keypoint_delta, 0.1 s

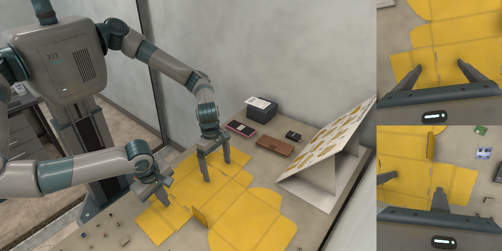R -130 674 473, 14 98 12, -70 18 -69, 0. L 64 699 632, 12 98 -13, -72 0 -70, 119. Base. Camera 715, -5 60 80, 100 8 0

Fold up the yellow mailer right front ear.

R450511528483505489477502482 L500511500495499496502500502 B500500500
